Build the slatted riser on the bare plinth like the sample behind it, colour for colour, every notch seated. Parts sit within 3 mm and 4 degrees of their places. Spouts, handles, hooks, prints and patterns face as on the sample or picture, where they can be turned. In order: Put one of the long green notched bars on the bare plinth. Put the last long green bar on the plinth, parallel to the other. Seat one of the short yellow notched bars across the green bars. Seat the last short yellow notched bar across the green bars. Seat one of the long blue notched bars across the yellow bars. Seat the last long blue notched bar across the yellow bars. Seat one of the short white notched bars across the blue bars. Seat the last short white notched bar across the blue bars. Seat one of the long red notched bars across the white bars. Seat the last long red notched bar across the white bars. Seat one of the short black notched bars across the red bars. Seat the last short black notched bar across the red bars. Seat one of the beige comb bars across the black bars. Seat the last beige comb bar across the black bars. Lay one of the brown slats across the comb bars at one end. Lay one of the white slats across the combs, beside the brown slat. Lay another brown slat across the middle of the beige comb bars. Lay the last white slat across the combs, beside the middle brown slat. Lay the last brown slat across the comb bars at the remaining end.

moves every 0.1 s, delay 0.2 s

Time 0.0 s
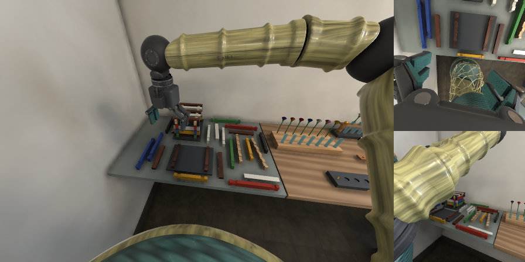C540 R476575350500600499594500467112e593510320 E519540

hold
B497500505
B488500517
B477499533
R497499497 B468499548
R496499498 B460498560
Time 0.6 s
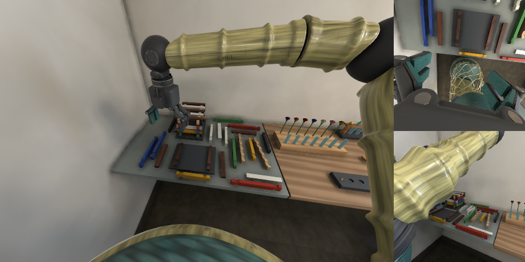C540 R476575350500600499594500467112e593510320 E519540

B455497567
B453497570
B455497565
B459498559
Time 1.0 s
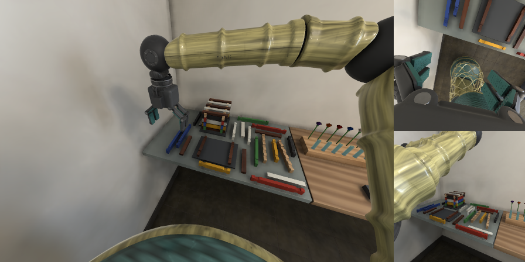C540 R476575350500600499594500467112e593510321 E519540

B466498548
B475499535
R501501501 B487500517
R503501502 B500500510
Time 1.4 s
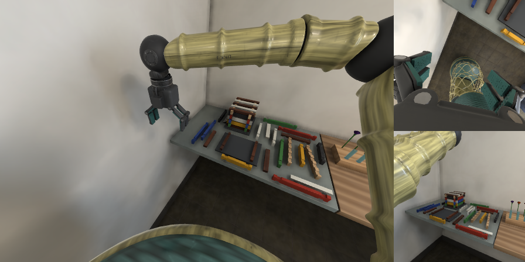C540 R476575350501600500594499467112e593510321 E519540

R504500502 B514500521
R500501502 B527501539
B535501552
B537502554
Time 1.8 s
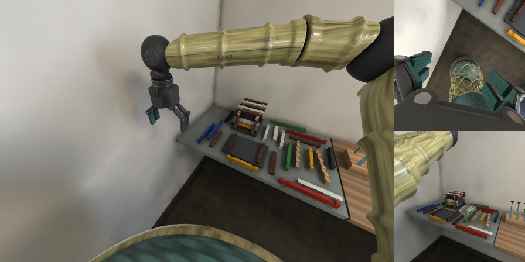C540 R476575350500600500594500467112e593510321 E519540

B534501549
B525501535
B511500517
R501498497
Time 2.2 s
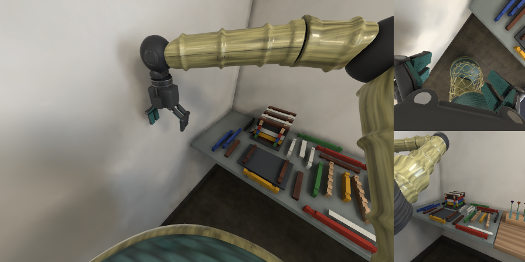C540 R476576350500600499594500467112e593510320 E519540

hold
R501500500
hold
hold
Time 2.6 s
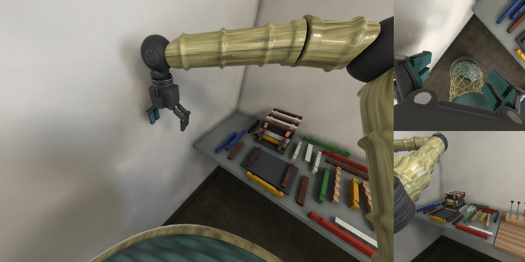C540 R476575350500600499594500467112e593510320 E519540

hold
hold
hold
hold
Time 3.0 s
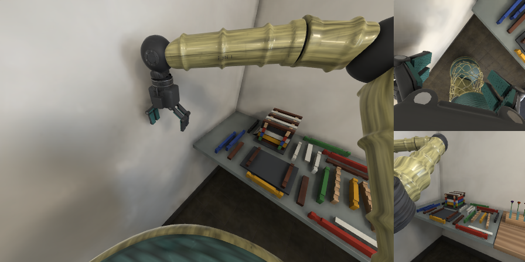C540 R476575350500600499594500467112e593510320 E519540

E498500
E482500
E453501
E418502
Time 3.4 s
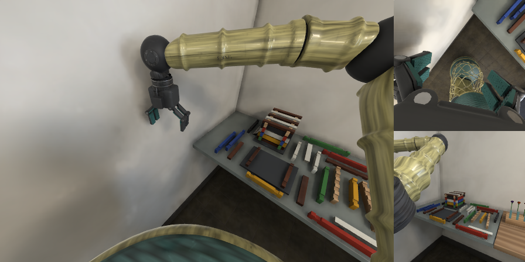C540 R474575350500600499595500468112e591510322 E518540

E389503
E375503
E379503
E400502
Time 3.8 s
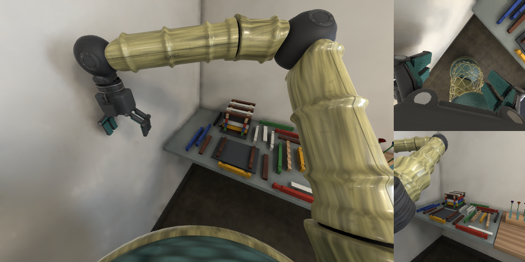C540 R429575329500600499600500508112e547510350 E495540

E435502
hold
hold
hold
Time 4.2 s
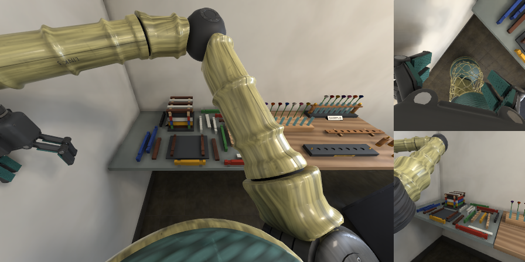C541 R399575298501600500591500542112e503510359 E475541

hold
hold
hold
R510503508500501500460
R522506517500501500460
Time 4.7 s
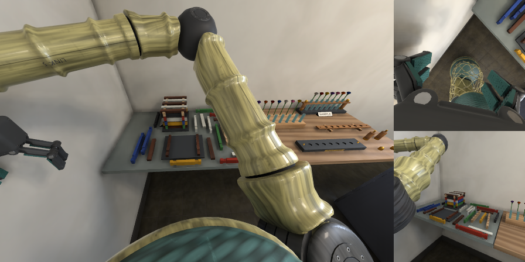C541 R398575297501600500590500543112e501510359 E474541

R533509526500502500460
R540511531500503500460
R542512533500504500460
R541511532500504500473
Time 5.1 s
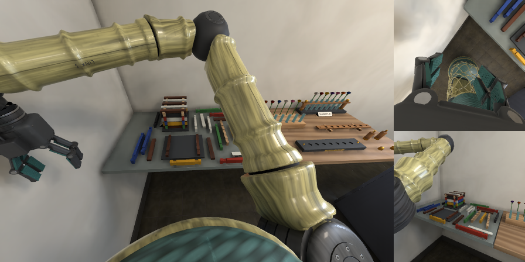C541 R411579307500600500592500540062e516512366 E474541

R542512533500503499500
R542512533500503499500
R542513533500504500500
R541513532500504500500
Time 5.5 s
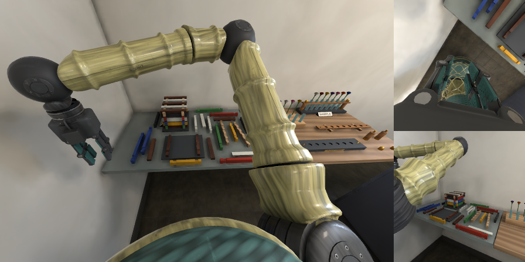C541 R429584321500600499593500536035e538517373 E474541

R541513532501503499500
R541513533501503499500
R541513532500504499500
R542514533500504499500
